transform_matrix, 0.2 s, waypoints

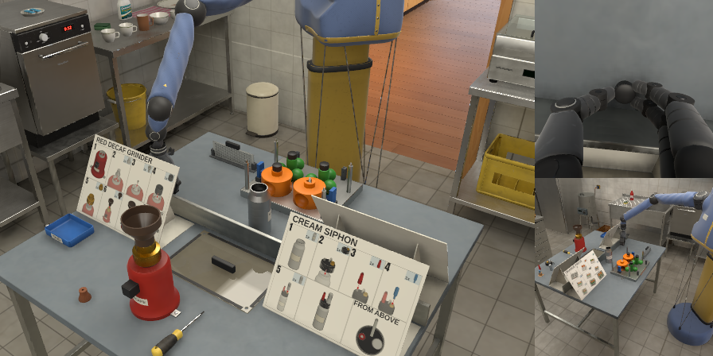R 592 -931 30, -1 0 -100, 65 76 0, 25, tips 0 -25 176, 15 23 178, -15 22 178. Base. Camera 2363 -852 1192, -83 15 -54, 19 98 -1
matrix: -0.761 0.649 -0.006 0.592 0.649 0.761 0.001 -0.931 0.006 -0.003 -1.000 0.030; gripper: 0.025; thumb: 0.000 -0.025 0.176; index: 0.015 0.023 0.178; middle: -0.015 0.022 0.178
base: 0.000 0.000 0.000

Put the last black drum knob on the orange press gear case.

matrix: -0.827 0.561 -0.007 0.594 0.562 0.827 0.000 -0.922 0.006 -0.004 -1.000 0.059; gripper: 0.010; thumb: 0.000 -0.010 0.171; index: 0.015 0.012 0.174; middle: -0.015 0.008 0.174
